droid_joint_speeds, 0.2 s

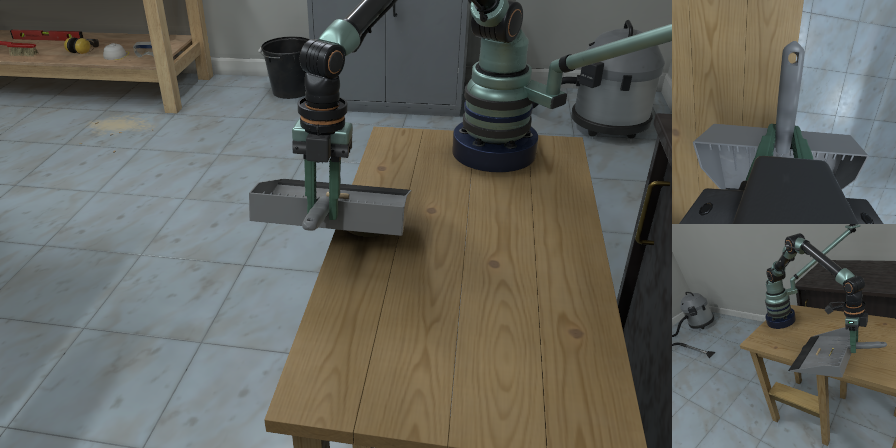R joints -17 46 65 64 -30, 527 160 882, 7 2 -100, 73 -68 4, 22. Camera 961 906 1427, -44 -71 -55, -84 55 -4

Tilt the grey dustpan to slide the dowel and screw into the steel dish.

[0.14, 0.32, -0.54, 0.20, 0.57, 0.99]
